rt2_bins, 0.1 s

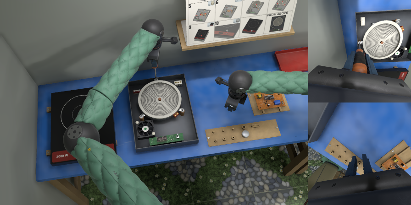R 656 -121 118, 0 0 -100, 75 -66 0, 17. L 923 147 206, 0 0 -100, -92 39 0, 29. Base. Camera 105 317 1415, 46 -8 -89, -26 -96 -5

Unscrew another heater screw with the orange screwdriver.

0 128 128 128 128 128 128 215 128 128 126 128 128 109 255 128 128 128
